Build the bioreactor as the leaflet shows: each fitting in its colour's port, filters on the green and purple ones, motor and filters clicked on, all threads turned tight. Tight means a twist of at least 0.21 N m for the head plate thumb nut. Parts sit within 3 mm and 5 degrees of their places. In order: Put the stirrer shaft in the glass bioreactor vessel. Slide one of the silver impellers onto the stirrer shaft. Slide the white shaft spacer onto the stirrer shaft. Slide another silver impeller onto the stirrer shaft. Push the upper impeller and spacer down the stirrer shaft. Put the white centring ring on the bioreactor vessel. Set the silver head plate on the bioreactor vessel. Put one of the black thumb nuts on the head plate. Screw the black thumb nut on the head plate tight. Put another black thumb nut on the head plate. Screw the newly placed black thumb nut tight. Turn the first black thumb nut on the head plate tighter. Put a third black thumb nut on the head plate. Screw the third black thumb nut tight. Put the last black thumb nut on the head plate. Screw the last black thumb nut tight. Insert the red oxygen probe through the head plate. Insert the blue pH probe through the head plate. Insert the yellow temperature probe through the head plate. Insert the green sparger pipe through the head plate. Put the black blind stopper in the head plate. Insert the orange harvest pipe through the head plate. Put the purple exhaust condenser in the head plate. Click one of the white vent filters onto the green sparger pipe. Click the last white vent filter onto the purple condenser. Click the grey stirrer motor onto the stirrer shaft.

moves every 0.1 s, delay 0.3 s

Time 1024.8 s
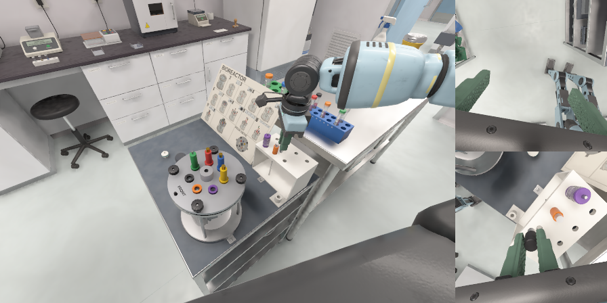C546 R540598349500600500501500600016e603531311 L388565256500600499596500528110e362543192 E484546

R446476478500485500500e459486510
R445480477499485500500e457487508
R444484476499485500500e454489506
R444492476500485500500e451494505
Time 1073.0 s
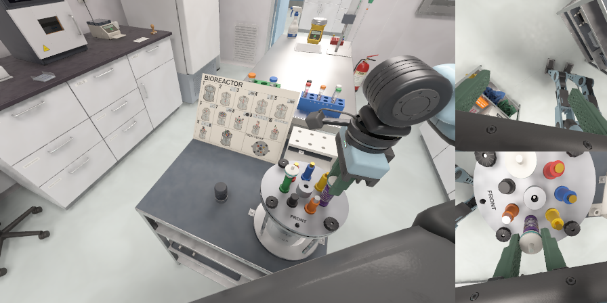C546 R559589306500600499528501596028e633535285 L388564256500600499596500528110e362543192 E484546

hold
hold
hold
hold
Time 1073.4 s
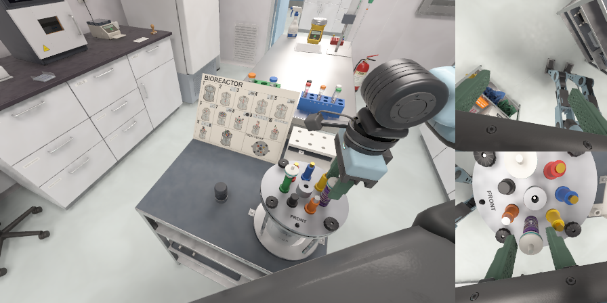C546 R559589306500600499528501596042e633535286 L388564256500600499596500528110e362543192 E484546

R500493500
R500484500e500492498
R497473501500501500500e497485500
R491468505500502500516
R473478514500506500500
R455494524500511500500
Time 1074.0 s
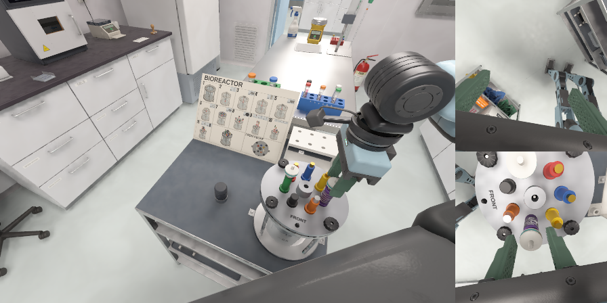C546 R559586306500600499528501596042e633533285 L388565256500600499596500528110e362543191 E484546

R446510528500513500500
R447520528500513500500e450487537
R450528526500512500500e449493533
R452532526501511501500e448501530
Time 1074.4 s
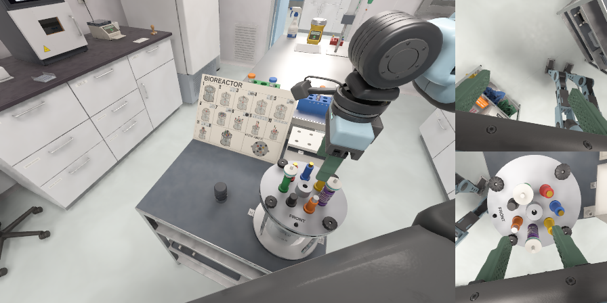C546 R548577312500600499537501593058e622524295 L388565256500600499596500528110e362543192 E484546

R453536525501511501500e451508527
R456539524500511501500
R458543522500510501500
R461546521501510501500
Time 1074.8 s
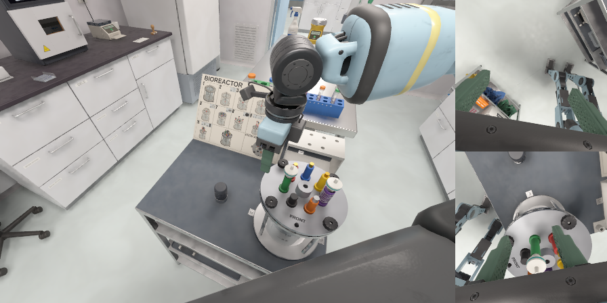C546 R523590325500600499555501583058e594522312 L388565256500600499596500528110e362543192 E484546

R466551518501509500500e458526513
R471553516501507500500e462528509
R479550512501505501500e471529506
R488544508500503501500
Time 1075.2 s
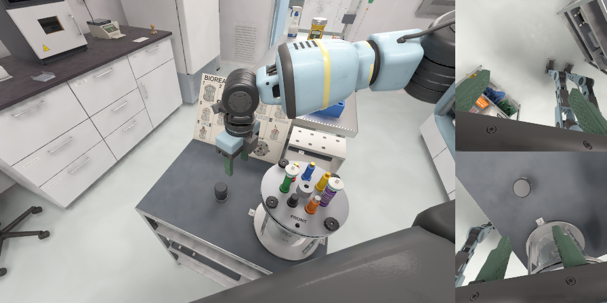C546 R507605333500600499566501575058e579529318 L388564256500600499596500528110e362543191 E484546

R495533504
R498521502501501500500
R499510500
hold
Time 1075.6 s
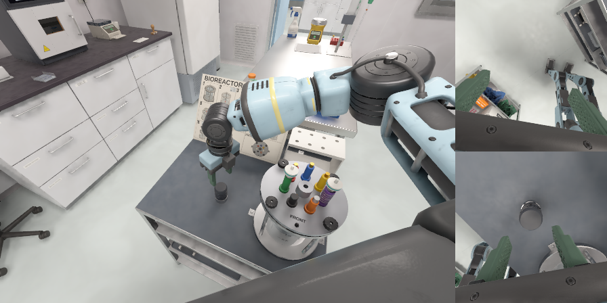C546 R498627339500600499572501569058e565541322 L388565256500600499596500528110e362543192 E484546

hold
R501500501
hold
R501503500
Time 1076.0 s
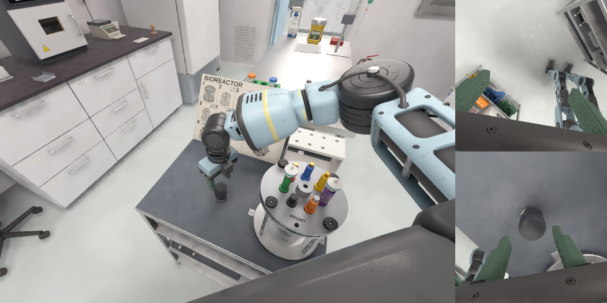C546 R497633339500600500573500569058e563545322 L388565256500600499596500528110e362543192 E484546

R501509500
R501516501
R501523501
R501523500e495512500
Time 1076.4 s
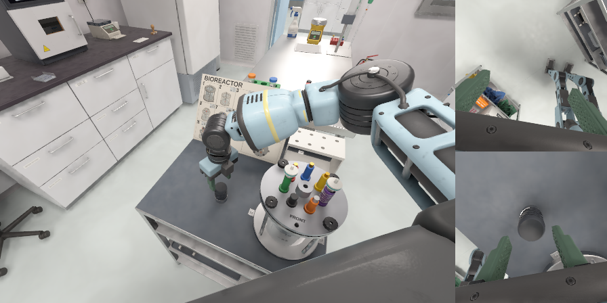C546 R497634339500600500573500569058e564545322 L388565256500600499596500528110e362543192 E484546

R500518500e495508500
R500511500
R500506499
R500503500
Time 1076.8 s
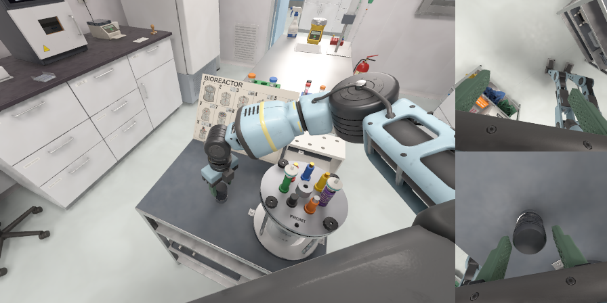C546 R498642339501600500573500569058e562550322 L388565256500600499596500528110e362543191 E484546

hold
R500500500
R500499500500500500472
hold
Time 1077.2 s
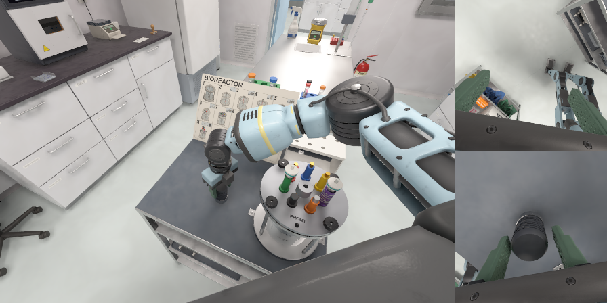C546 R498645339500600500573500569058e561552322 L388565256500600499596500528110e362543192 E484546

R500500500
hold
hold
hold
R500492500
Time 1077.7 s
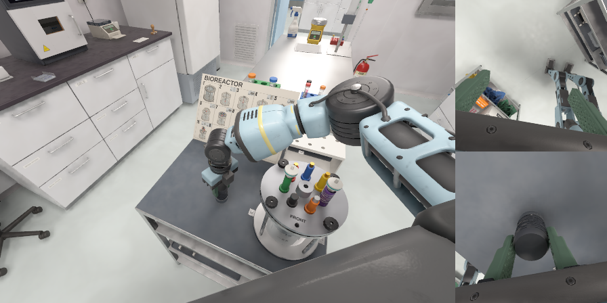C546 R498645339501600500573500569043e561552322 L388565256500600499596500528110e362543192 E484546

R501481501
R506464503
R513452503e520470499
R521446504e527466497
R527445505e533466494
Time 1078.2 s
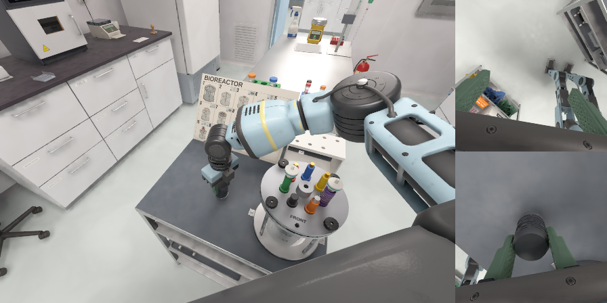C546 R498639339501600500573500569043e563550322 L388565256500600499596500528110e362543191 E484546

R532447503e537469491
R534447501e539472488
R536449498e538476486
R537450494e539478483
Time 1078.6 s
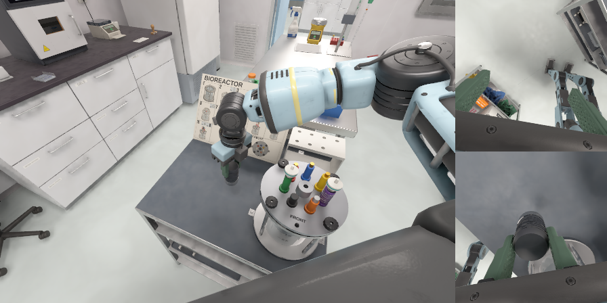C546 R510614341500600500573500569043e578533319 L388565256500600499596500528110e362543191 E484546

R537450490e540480480
R538452486e539483477
R538454480e540485474
R537458474e538489473
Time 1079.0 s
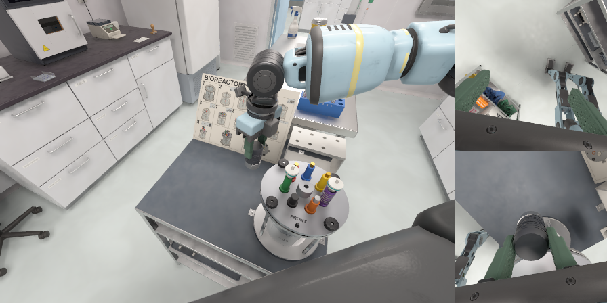C546 R523594339500600499573501569043e592525314 L388564256500600499596500528110e362543191 E484546

R536462467e538493471
R533466463e537497470
R528483461e531505475
R520497465e524508481
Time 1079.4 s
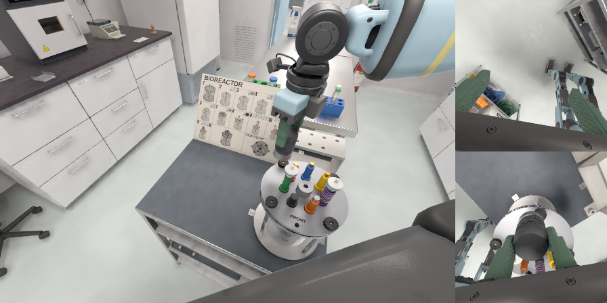C546 R539576330499600500572501569043e609519303 L388565256500600499596500528110e362543192 E484546

R511507478e514507489
R504511491
R500508497
hold
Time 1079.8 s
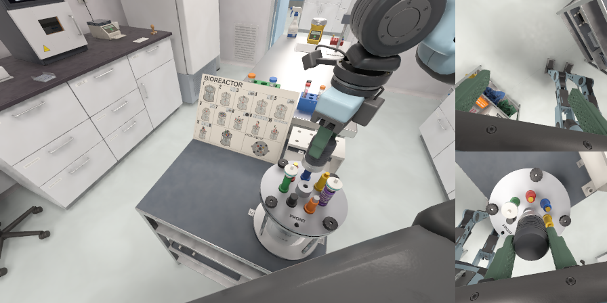C546 R550570314500600500572501569043e622521293 L388565256500600500596500528110e362543192 E484546

hold
hold
R500504500
R500510500
R500517500
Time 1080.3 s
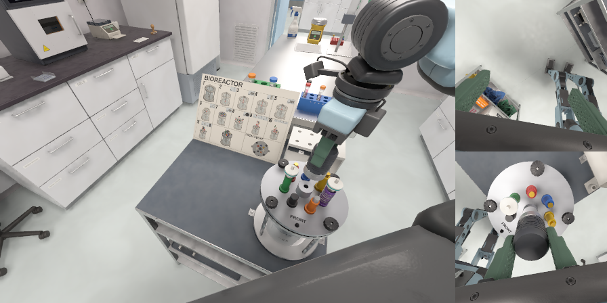C546 R550573313500600499572501569043e624522292 L388565256500600499596500528110e362543192 E484546

R499521499
R499522499
R499521500
R499516500
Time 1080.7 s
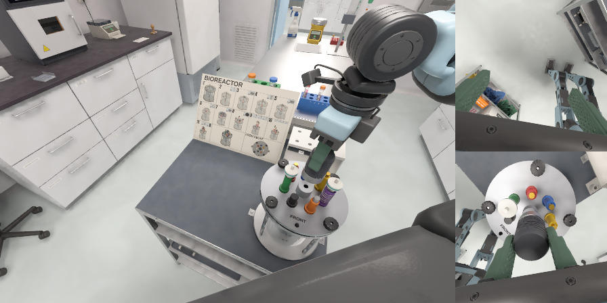C546 R550577313500600499572501569043e624524292 L388565256500600499596500528110e362543192 E484546

R500511499e499501501
R500509500
R500508500
R500509500
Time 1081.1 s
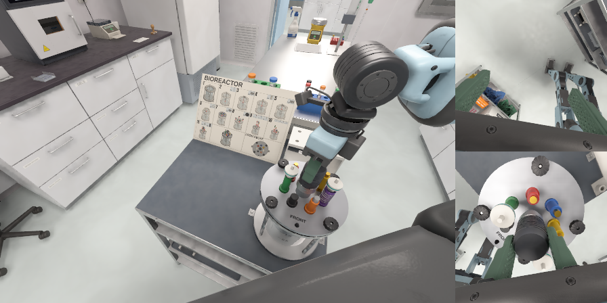C546 R550587313500600499572501569043e624527294 L388565256500600499596500528110e362543191 E484546

R500512500
R500514500
R500516500500500500500
hold
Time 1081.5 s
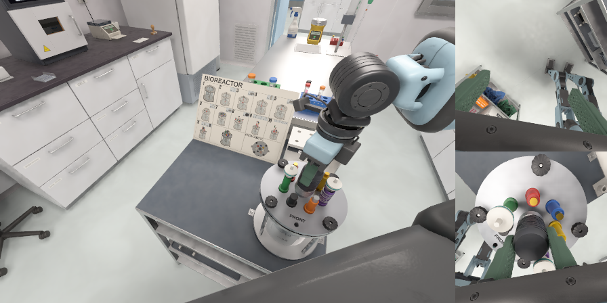C546 R550590313500600500572500569043e624528295 L388565256500600500596500528110e362543192 E484546

hold
R500510500
R500504500
R500500500
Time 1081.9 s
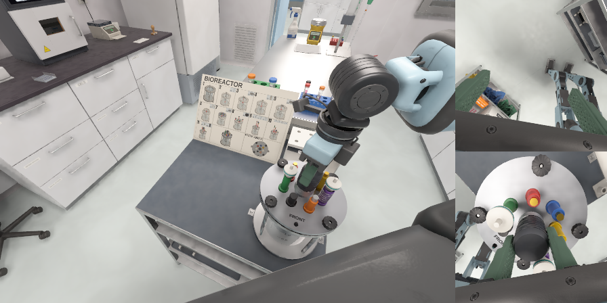C546 R550590314500600500572500569043e624528295 L388565256500600499596500528110e362543192 E484546

R500496500
R500495500
hold
hold
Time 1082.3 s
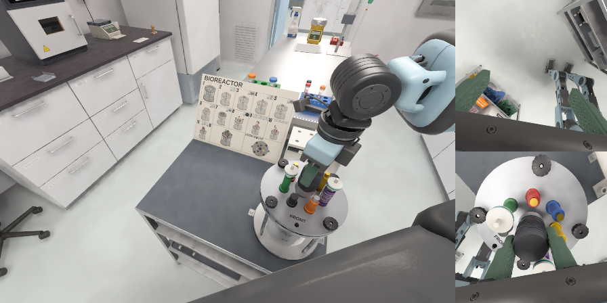C546 R550590313500600500572500569043e624528294 L388565256500600499596500528110e362543192 E484546

hold
R500497500
R500500500499500500515
hold
hold
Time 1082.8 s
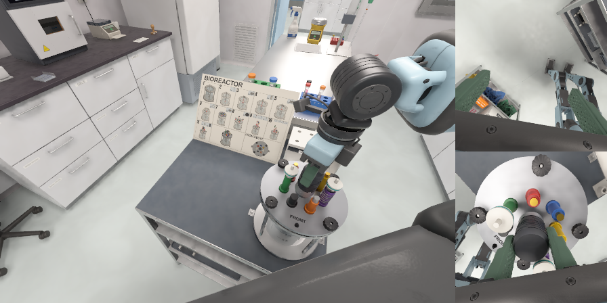C546 R550590313500600500572500569043e624528294 L388565256500600499596500528110e362543191 E484546

hold
hold
hold
hold
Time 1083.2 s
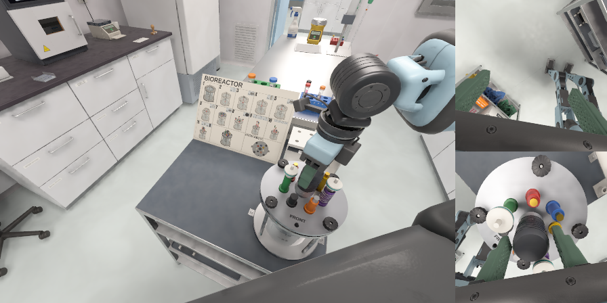C546 R550590313499600500572501569058e624528294 L388565256500600499596500528110e362543192 E484546

hold
R501501499
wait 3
R500493500
R500485500
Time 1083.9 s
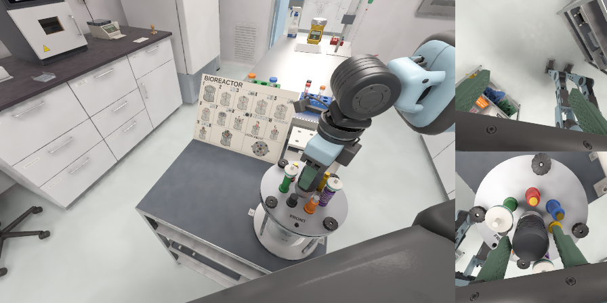C546 R550590313500600499572501569058e624529294 L388565256500600499596500528110e362543192 E484546

R504477501e503490493
R511473501500500500540
R526474503500500499540
R539477504500500499540
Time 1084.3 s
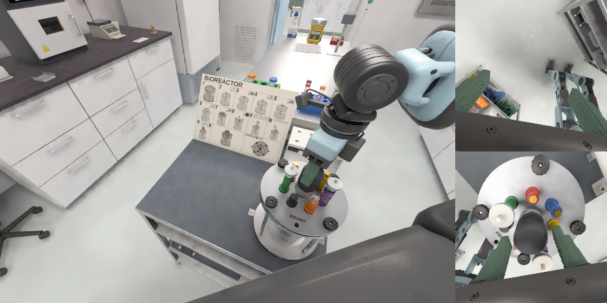C546 R550586312500600499572501569058e625528294 L388565256500600499596500528110e362543192 E484546

R546480504500500500532
R546483504
R542488504
R535492504
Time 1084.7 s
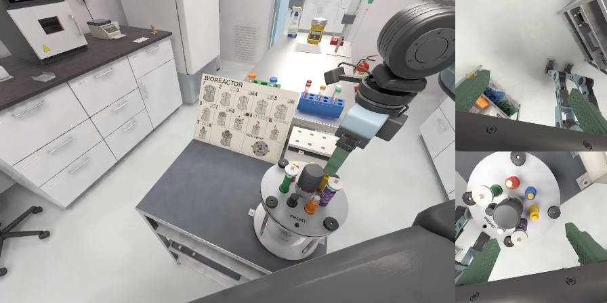C546 R563575314500600499572501570099e632529285 L388565256500600499596500528110e362543192 E484546

R524498503
R514503502
R506504501
hold
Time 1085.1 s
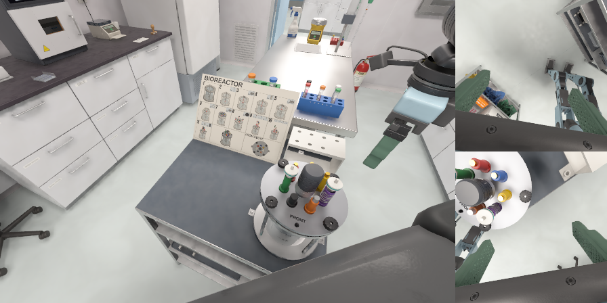C546 R581570315499600499572501570110e640539274 L388565256500600499596500528110e362543192 E484546

hold
hold
hold
hold
R500499501
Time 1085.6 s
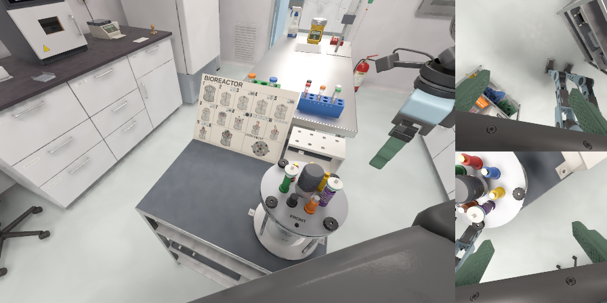C546 R582571316499600499572501570110e641540273 L388565256500600499596500528110e362543192 E484546

hold
hold
hold
hold
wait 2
